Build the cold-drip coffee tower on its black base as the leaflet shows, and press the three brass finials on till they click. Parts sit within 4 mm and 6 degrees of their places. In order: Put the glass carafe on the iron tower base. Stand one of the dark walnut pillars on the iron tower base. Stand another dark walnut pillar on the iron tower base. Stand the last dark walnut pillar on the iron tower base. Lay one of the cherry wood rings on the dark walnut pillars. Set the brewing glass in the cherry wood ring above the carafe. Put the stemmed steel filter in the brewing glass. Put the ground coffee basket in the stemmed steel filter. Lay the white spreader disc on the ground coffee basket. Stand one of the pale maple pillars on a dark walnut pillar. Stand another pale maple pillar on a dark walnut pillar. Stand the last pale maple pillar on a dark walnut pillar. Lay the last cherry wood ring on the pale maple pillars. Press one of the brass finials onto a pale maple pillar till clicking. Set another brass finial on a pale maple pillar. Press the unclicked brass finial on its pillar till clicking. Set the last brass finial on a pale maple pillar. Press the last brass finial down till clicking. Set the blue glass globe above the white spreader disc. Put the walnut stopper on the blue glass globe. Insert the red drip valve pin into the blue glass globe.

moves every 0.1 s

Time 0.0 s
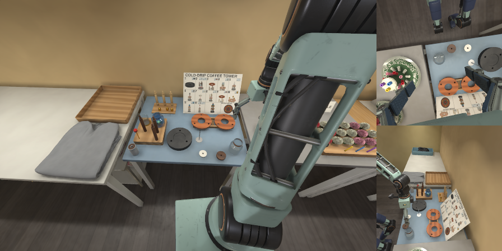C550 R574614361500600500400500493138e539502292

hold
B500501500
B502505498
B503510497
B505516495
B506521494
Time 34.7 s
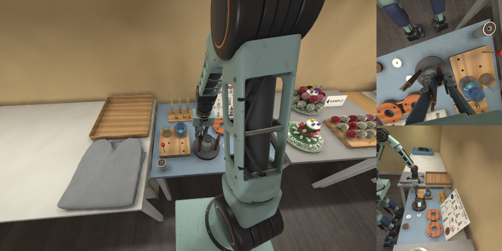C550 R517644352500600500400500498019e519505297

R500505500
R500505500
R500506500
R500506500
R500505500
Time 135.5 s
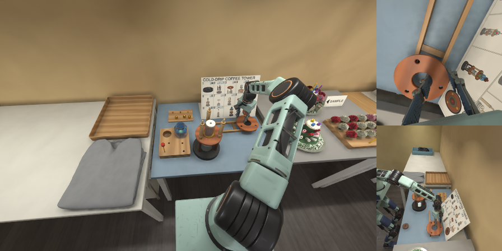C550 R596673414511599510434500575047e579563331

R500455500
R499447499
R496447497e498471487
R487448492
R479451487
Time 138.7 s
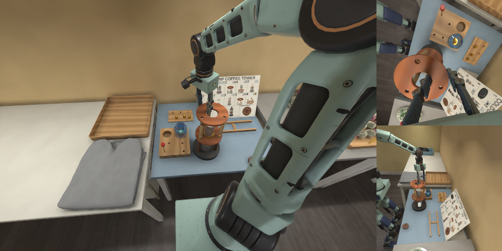C550 R520605369510599510434499575047e542501287

R501504501499496500500e506502504
R501505501e506502504
R500505500500498500500
R499505500
R500505500
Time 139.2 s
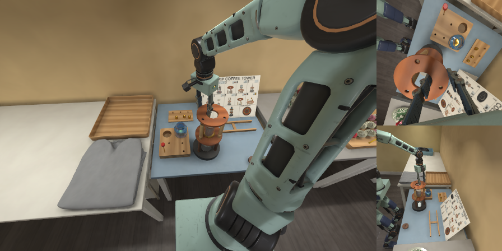C550 R520608369510599510430500572047e544502289

R501505500
R500505499
R500505499
R500505500
R500505501
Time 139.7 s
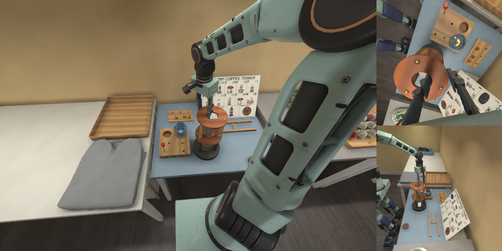C550 R520611369510599510430500572047e544502290

R500505500
R500505500
R500504500
hold
hold
R500501500
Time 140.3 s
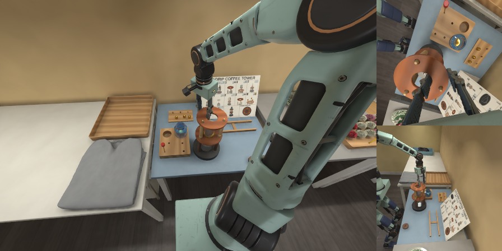C550 R520613369510599510430500572047e545503291

hold
R500501500500500500517
hold
hold
hold
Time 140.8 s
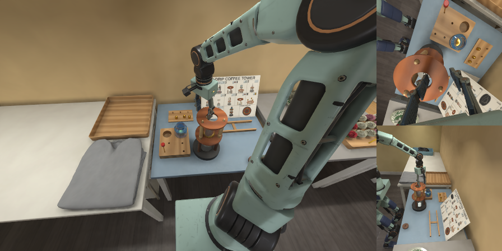C550 R520613369510599510430500572064e545503291

R500499500
R500492500
R500483500
R500471500500501500500
R499465501
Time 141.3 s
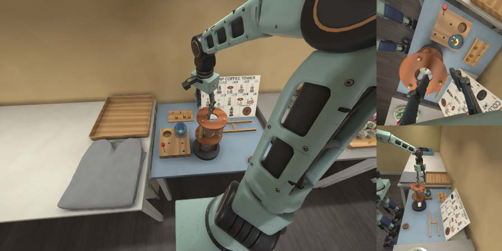C550 R520604369510599510431500572064e543501287

R497468507499502500500
R495478517499503500500
R492496530499505501500e511515534
R489513538499507502500
R487526543498509502500
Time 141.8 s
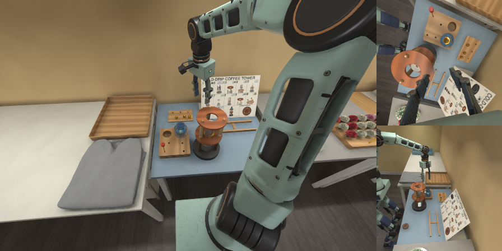C550 R516600383509599507438500578064e545506298

R486532543499510501500
R486536543500510501500
R487536542500509502500
R487537542500509503500
R488537541500509502500e490541539
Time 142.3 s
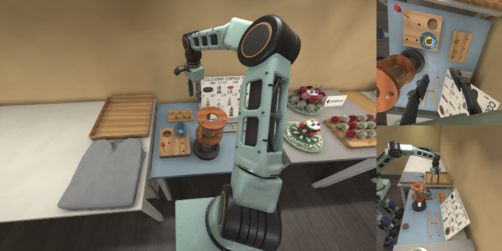C550 R509618405506600503453501588064e541525324

R488539539500510502500e488545537
R489541538500510502500
R490544534501509502500
R490548530501509502500
R493551521501510502500
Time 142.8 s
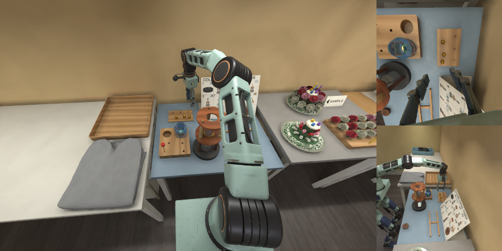C550 R504639422504600500468501595064e532551342

R496553513501509503500
R499552506501508503500
R500550502501506502500e502526508
R500540501501504501500e503521505
R500527501e500515504
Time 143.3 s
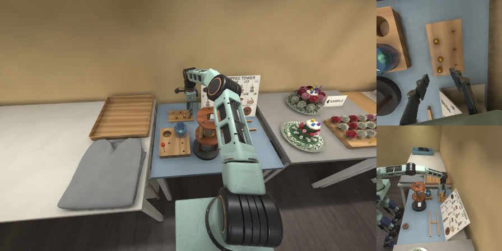C550 R503667425500600500480500598064e531568347

R500514500e500507502
hold
hold
hold
R500505501500500500479
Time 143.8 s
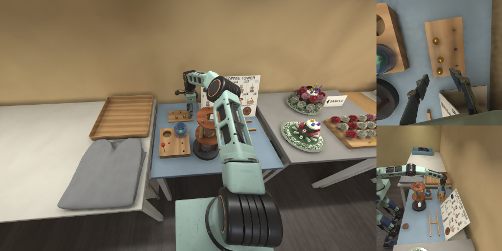C550 R503669425500600500480500598064e531570347

R500511502
R500517501
R500519501
R500517500
R500512500
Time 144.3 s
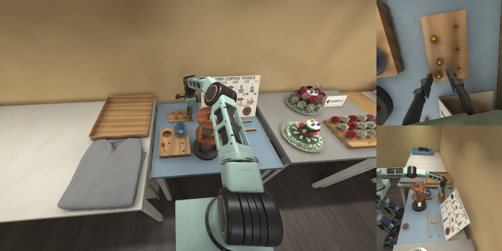C550 R503677426500600500480500598043e530576348

R500506500
hold
hold
hold
R500500500500500499467
hold
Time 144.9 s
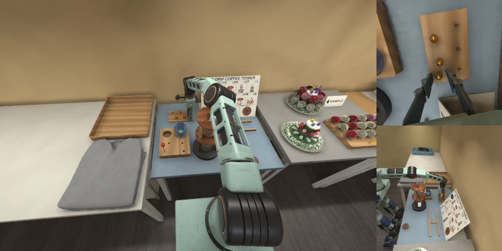C550 R503679426501600500480500598035e529577348

hold
hold
hold
hold
R500495500
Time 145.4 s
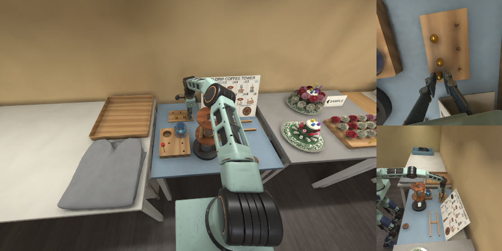C550 R503679426501600500480500598020e529577348

R500486500
R500472500
R500460500
R500451500
R500446499e506472493
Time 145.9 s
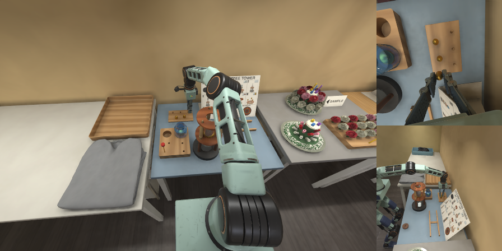C550 R503659426501600501480500598020e530566346

R500444500
R500444500
R499444500
R500444500
R503446495500499501500
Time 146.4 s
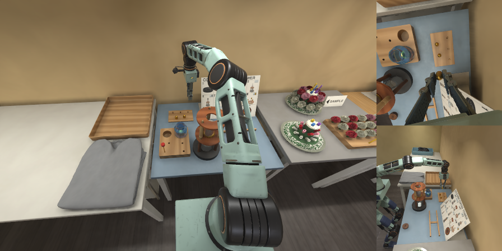C550 R503629426501600500480500598020e530553342

R507448487
R514454477500500500500e520461480
R518461467
R522470460
R524476456
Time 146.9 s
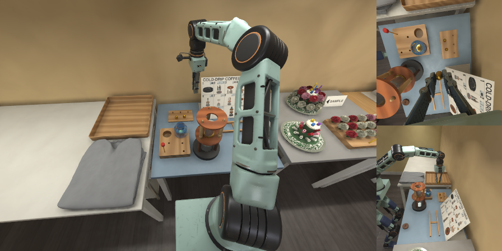C550 R510609412500600502480498598020e540530329

R525480454
R525483453
R525484453e516468456
R526485453
R527485453
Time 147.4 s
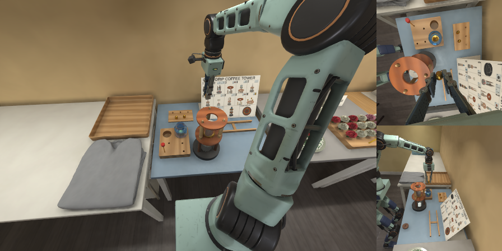C550 R525599384500600502480499598020e549510304

R526485453
R525486453
R526489453
R525498456
R521510462
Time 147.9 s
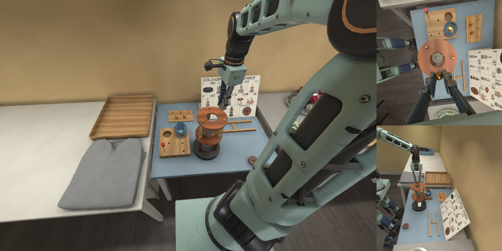C550 R539595360500600501480499598020e542498277

R515519473
R508522487
R503518496
hold
R500501500
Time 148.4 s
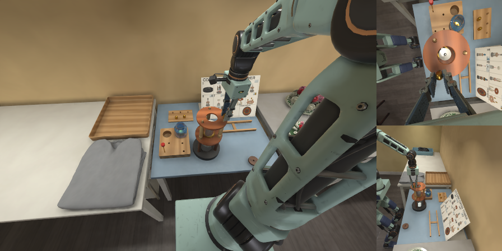C550 R542603354500600500480500598020e539497273

hold
hold
R500501501
R500503501499500501500
R500505502499500502500
R500505501
